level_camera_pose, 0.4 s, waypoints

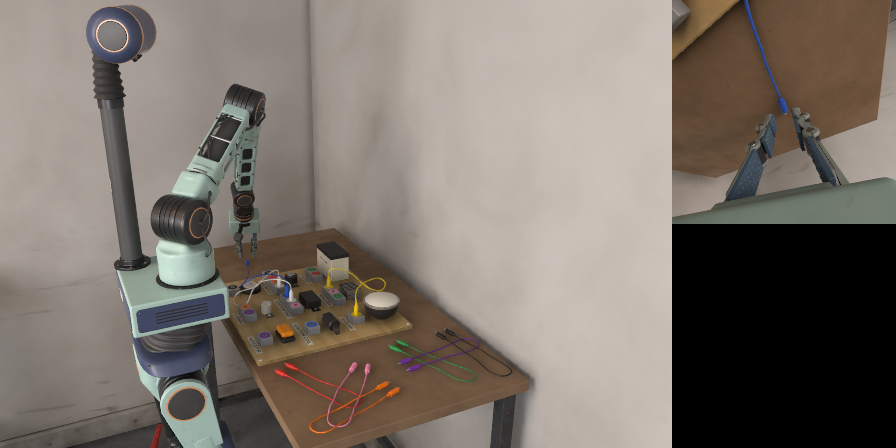R -311 820 1958, -7 88 47, -99 0 -15, 28. Base. Camera 873, 0 35 94, 100 1 0
R422705740493588547401500485028 B500500500

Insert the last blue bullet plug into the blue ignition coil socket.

R422708739493587549401500486023
